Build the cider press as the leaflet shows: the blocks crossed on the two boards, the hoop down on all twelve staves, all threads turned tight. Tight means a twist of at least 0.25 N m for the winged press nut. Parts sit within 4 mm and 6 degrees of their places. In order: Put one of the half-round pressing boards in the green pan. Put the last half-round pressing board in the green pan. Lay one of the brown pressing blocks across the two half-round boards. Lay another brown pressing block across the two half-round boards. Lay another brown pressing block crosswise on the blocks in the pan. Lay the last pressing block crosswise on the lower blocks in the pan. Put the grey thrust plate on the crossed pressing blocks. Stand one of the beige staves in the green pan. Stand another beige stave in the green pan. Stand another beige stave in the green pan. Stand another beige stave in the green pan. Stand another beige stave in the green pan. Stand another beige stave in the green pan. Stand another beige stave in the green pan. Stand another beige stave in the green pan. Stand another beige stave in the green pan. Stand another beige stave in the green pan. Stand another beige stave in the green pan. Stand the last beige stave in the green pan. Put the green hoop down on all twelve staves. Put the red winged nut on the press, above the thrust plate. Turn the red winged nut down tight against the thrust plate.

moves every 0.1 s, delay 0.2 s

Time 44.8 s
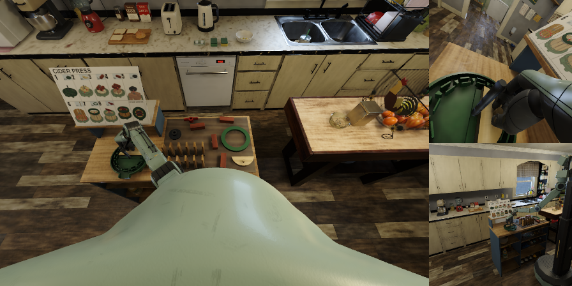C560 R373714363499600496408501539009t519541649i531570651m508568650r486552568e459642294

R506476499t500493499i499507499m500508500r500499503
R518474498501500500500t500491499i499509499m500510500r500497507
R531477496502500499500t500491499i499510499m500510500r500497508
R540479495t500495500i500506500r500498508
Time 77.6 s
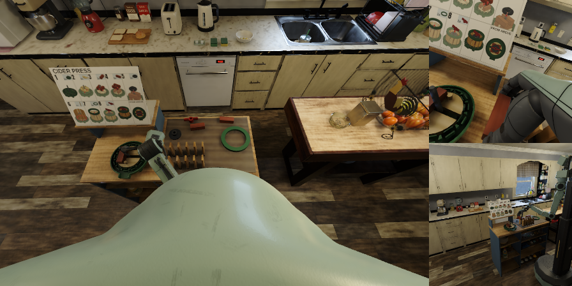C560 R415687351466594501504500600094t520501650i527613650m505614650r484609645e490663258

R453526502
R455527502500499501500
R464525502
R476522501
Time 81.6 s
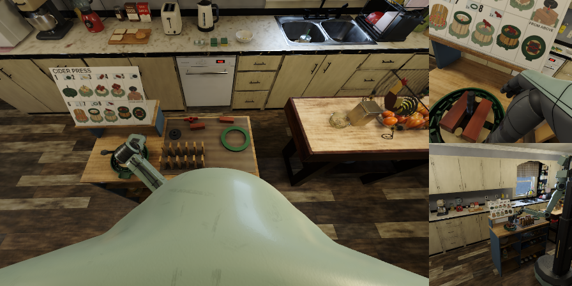C560 R390698352467594500502501600115t520489648i528624650m505623650r484610646e477660266

hold
Rr500498492
Rt500499500r500500494
R506497502t500507501i500497500m500497500
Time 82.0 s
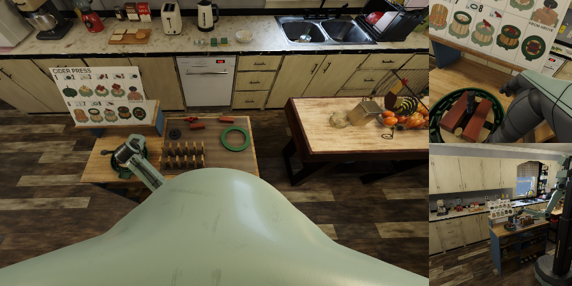C560 R390698352467594500502501600115t520488648i530622650m508626650r486548586e477660266

R518491505500501499500t500511501i500493500m500493500
R531486509500501498500t500513501i501491500m500490500
R541485513500500497500t500511500i501493499m500489500
R547486516500500497500t500511500i500493499m500489500
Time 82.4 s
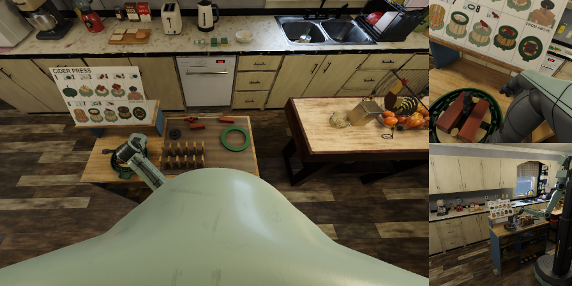C560 R394696353468595500503500600108t520494649i530619651m508623650r486548580e479660266

R548488517499501496500t500511500i500492500m500489500
R548491518500501496500t500511500i500490500m500489500
R549496519500501496500t500511500i500489500m500489500
R549500520500501496500t500510500i500489500m500489500
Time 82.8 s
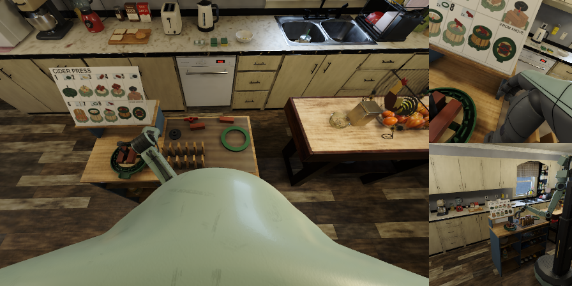C560 R413690360472596500503501600082t520508649i531609650m508609650r486548580e485662266

R548500522500501496500t500502500i500490500m500490500
R547501523500500496500t500501500i500495500m500495500
R547501524500500496500t500502500i500496500m500496500
R547501524500501496500t500508499i500496499m500496499r500500499
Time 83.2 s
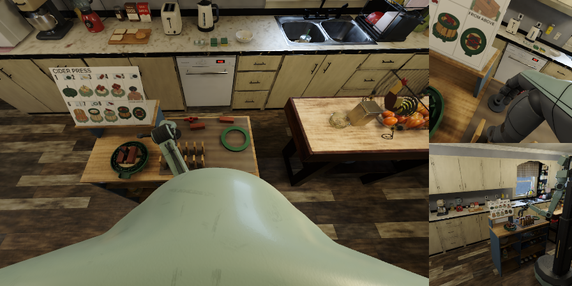C560 R435689368477597500504501600057t520519649i531595650m508595650r486548580e490662266

R546501525500501496500t500499500i500499500m500499500r500501500
R545501526500501496500t500499500i500499500m500499500
R545501528500501496500t500498500i500501500m500501500r500500501
R544503529501501496500
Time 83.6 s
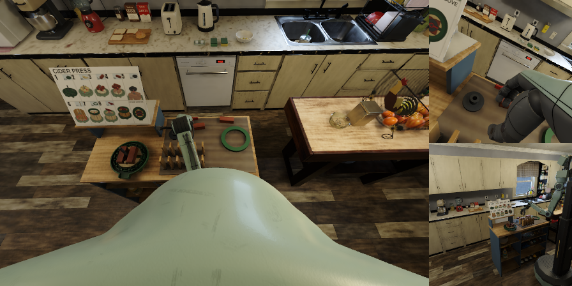C560 R456690379482598500505501600049t520523648i531590650m508591649r486548579e494661271

R543507529501501496500t500501500
R542512529500501496500
R541515530500501496500
R539517530501501496500
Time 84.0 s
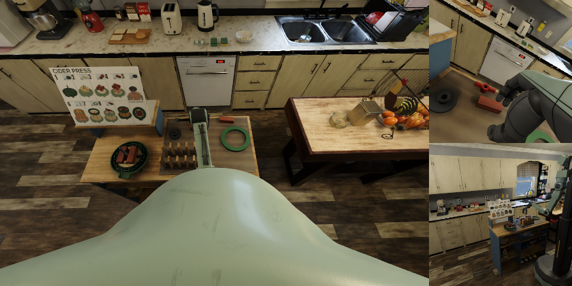C560 R475692392487599500506501600052t520521648i531591650m508592650r486548580e497659279

R539517531501501496500
R538517532501501496500
R537517533501501496500
R535517532501501496500
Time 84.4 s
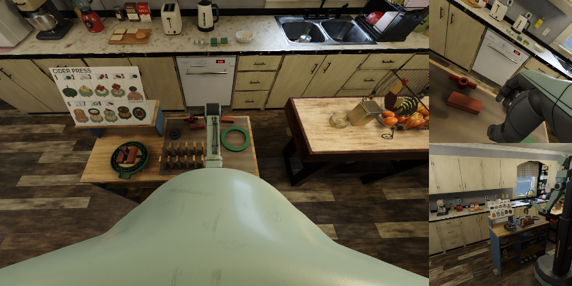C560 R493699405492600499506501600052t520521649i531591650m508592650r486548580e501655290

R533517532501501496500
R529516529501501497500
R522516522501501498500
R513515514501501498500
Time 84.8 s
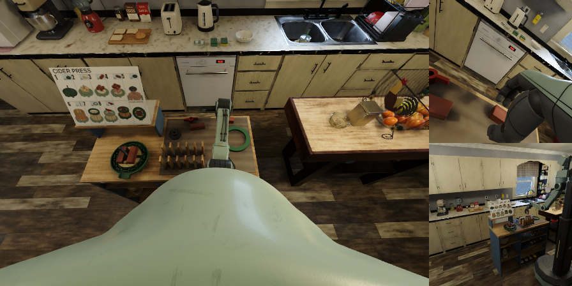C560 R510707419498600499507501600052t520521649i531591650m508592650r486548580e506647304

hold
hold
R498500500
hold
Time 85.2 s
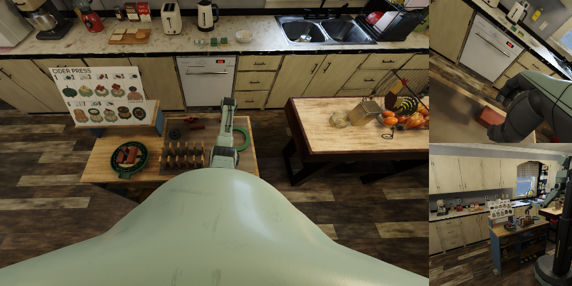C560 R517712426500600499509501600052t520521649i531591650m508592650r486548580e509640311

hold
hold
hold
R499500499
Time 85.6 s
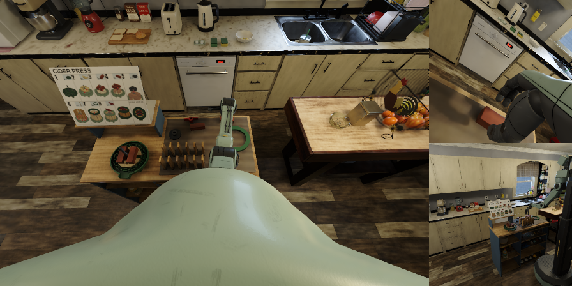C560 R516712426500600500509500600052t520521649i531591650m508592650r486548580e509640311

hold
hold
hold
R499508500
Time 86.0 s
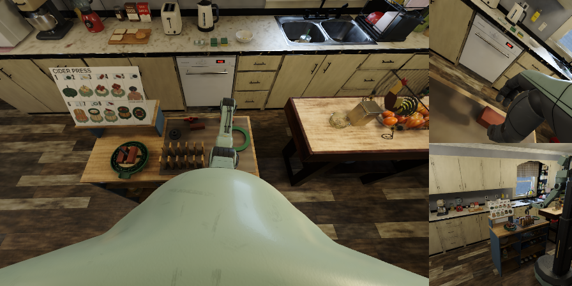C560 R516712426500600500509500600052t520521649i531591650m508592650r486548580e509641311

R499517500
R500520500
R500517500
R500510500
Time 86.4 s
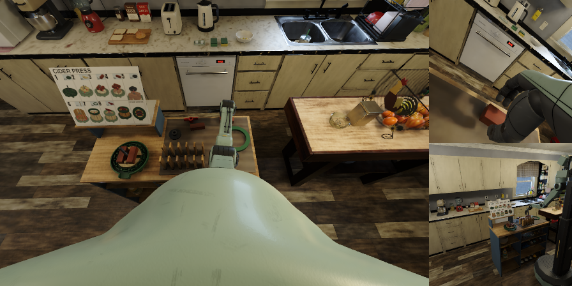C560 R516717426500600500509500600052t520521649i531591650m508592650r486548580e509640312

hold
R500499500
hold
Rt500502500i500499500m500499500
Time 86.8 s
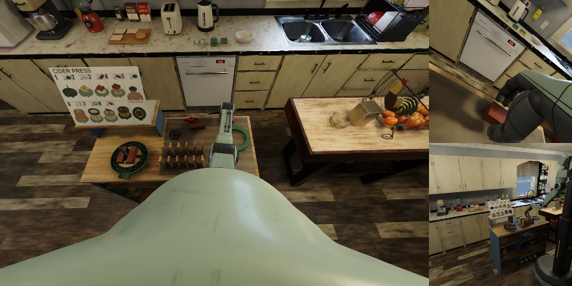C560 R516721426500600500509500600052t520521649i531591650m508592650r486548580e509638314

R500501500t500505500i500495500m500495500
Rt500508500i500492500m500492500
Rt500510500i500490500m500490500
Rt500502500i500499500m500499500
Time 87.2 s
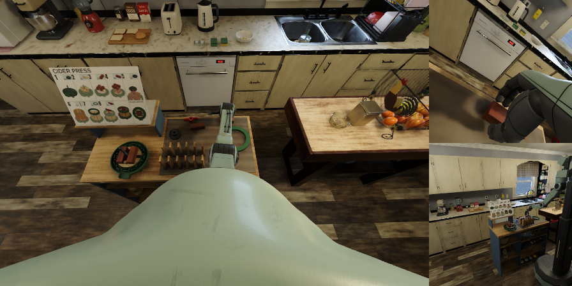C560 R516721426500600500509500600046t520523649i531589650m508589650r486548580e509638314

R500500500t501514497i499494499m500494498r500500497
Rt499500500i500499500m500498500r500500499
Rt500502500i500496500m500496500
Rt500508498i500496499m500497499
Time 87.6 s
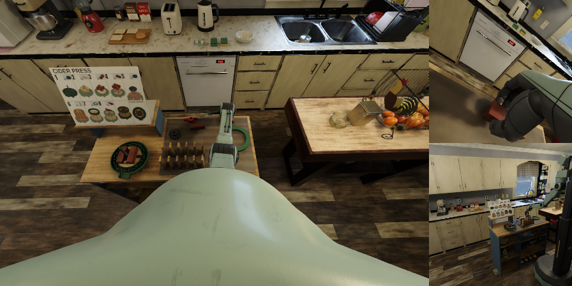C560 R516721426500600500509500600031t520532648i530582649m508582649r486548579e509638314

Rt502525492i499490497m499491496r500501497
Rt504538486i498484495m499485494r500500496
Ri498483495m499484494
R499498500t504536486i498481494m499482493r500500497
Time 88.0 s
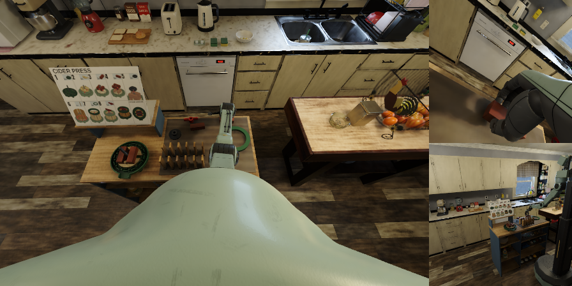C560 R516721426500600500509500600029t520534648i531581649m508581649r486549577e509638314

R496487497r500500497
R490476492t504534487i498482495r500500497
R481475485t504532488m500484494r500501497
R473479480t503530489i498484496m500485495r500501497
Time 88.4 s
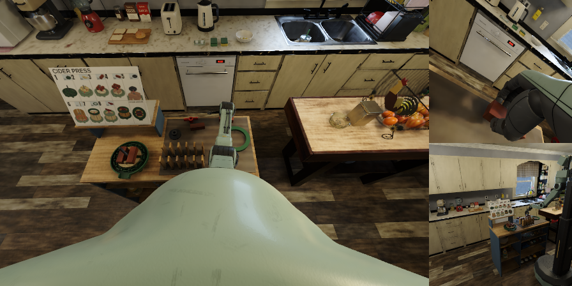C560 R515717425500600500509500600027t520535648i531581649m507581649r486549573e508640312

R466481477499499500500t503528490i498485496m500486495r500501497
R461481474t503526491i498486496m499487495r500501497
R458481472t502524493i499487497m499488496
R456481472500499500500t502523493i499488497r500502498
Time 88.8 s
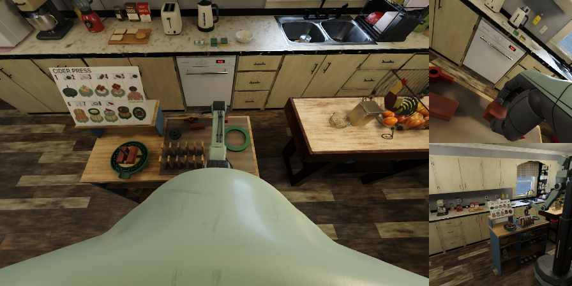C560 R502708416500600500508500600028t520534648i530581650m508581649r486550570e503648301

R455481472t502522493m500489496
R455481473t502522493
R455481474499499500500
R454481475t502524493m500488496
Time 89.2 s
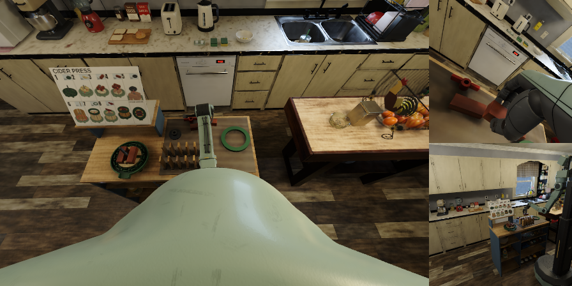C560 R484699404501600501508499600028t520534648i531581650m508581649r486552567e497655290

R454481476t503525492i498487496
R453481476499499501500
R452480477
R452480478499499500500
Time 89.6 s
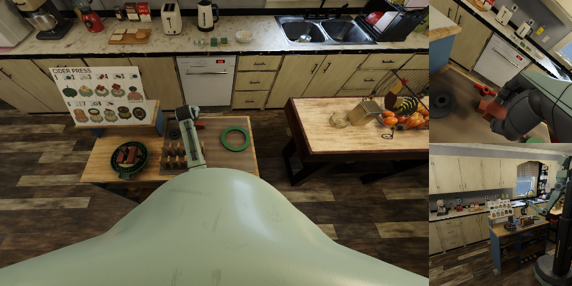C560 R464691393501600501507499600028t520534648i530581650m509581649r486552567e491657283

R452480479
R452480480499499500500
R452480481
R452481481499499500500
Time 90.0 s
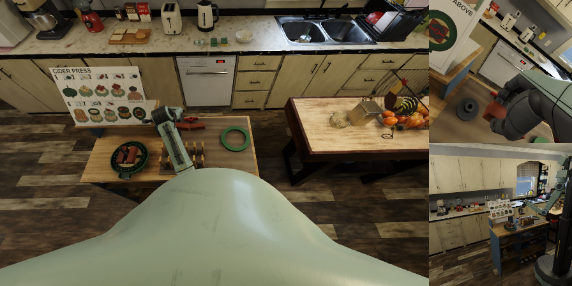C560 R443682384501600501506499600028t520534648i530581649m509581649r486552567e484657281

R451482482
R450485482499499500500
R449490483
R449497484500499501500
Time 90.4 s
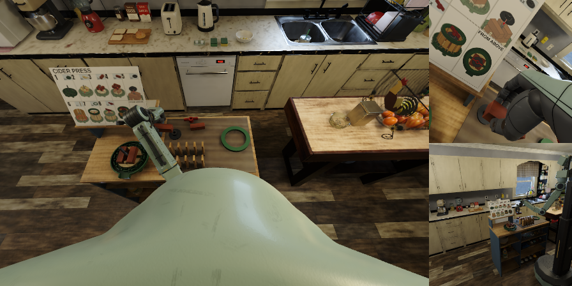C560 R422674375501600500505500600028t520534648i530581649m509581649r486552567e474654283

R448503484500498501500
R448506485
R448507487
R448509487
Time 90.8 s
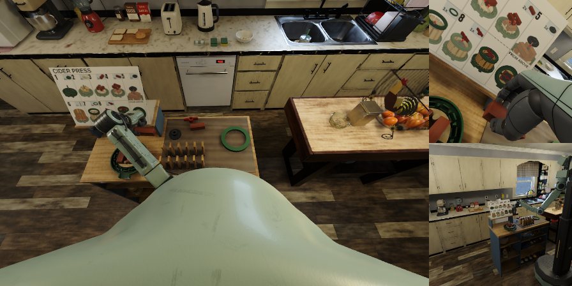C560 R399674368500600500503500600028t520534648i530581649m509581649r486552567e462649283

R448511488500499500500
R450514490
R459521492
R475533495m499487495
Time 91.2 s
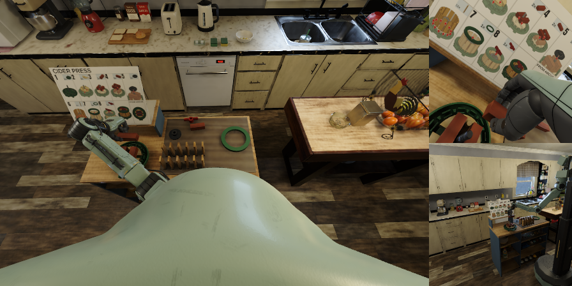C560 R376679363501600500502500600028t520534648i530581649m509581649r486552567e449642284

R489538498
R497535500
R500524500
R501511500
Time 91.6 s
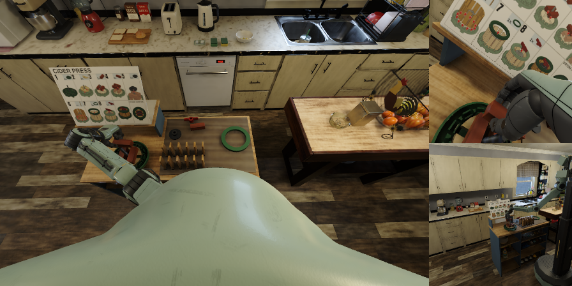C560 R366693361501600500502500600028t520534648i530581649m508581649r486552567e442636284

hold
hold
hold
hold
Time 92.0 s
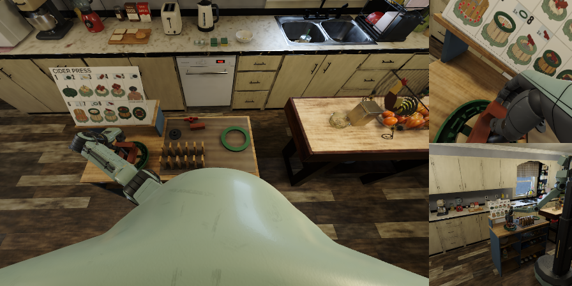C560 R366697361501600500502500600028t520534648i530581649m508581649r486552567e442636284

R501500500
R502500500
hold
hold
R500499500
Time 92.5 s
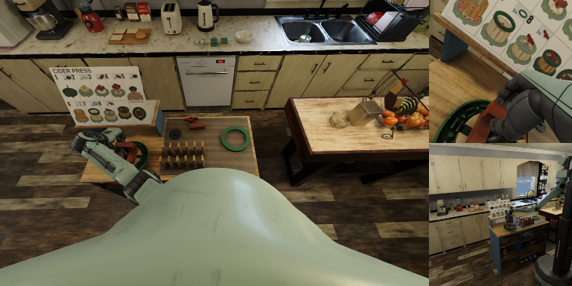C560 R366698361500600500502500600028t520534648i530581649m508581649r486552567e442637284

hold
R499499499500500499500
R498500496499500497500
R498501494499500497500
R499503496
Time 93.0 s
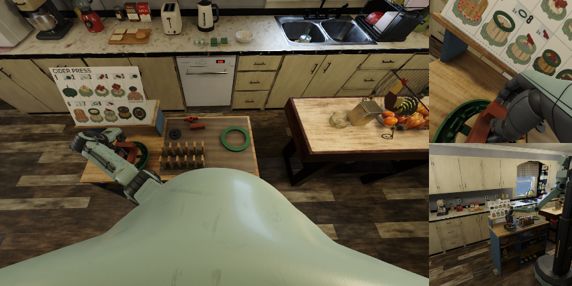C560 R366697361501600500502500600028t520534648i530581649m508581649r486552567e442636284

R500507499
R501511500
R501511500
R501506500
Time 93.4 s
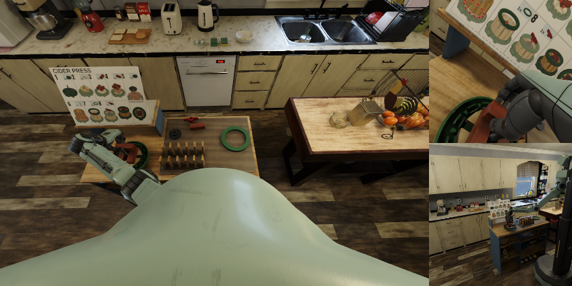C560 R366699359504600499502501600028t520534648i530581649m508581649r486552567e440635284

R500501500
hold
hold
Rt501515496i500493498m499493497
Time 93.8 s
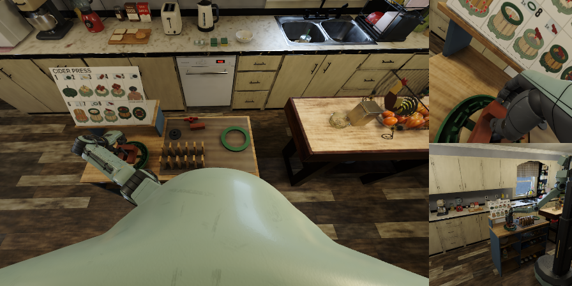C560 R366702359504600499502501600028t520534648i530581649m508581649r486552567e440635284

Rt500501500i500499500m500499500
R500499500t500499500i500501500m500501500
hold
Rt500500499i500501500m500501500
R500498500i500501500m500501500
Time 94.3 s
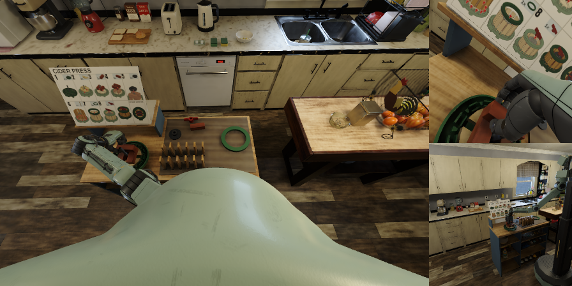C560 R366702359504600499502501600031t520532649i530582650m508582650r486552567e440635284

R500487500t500497500i500504500m500504500
R501474500t500496500i500504500
R506463499500498499500r500500501
R512458498500496499500t500497500i500501500r500498505
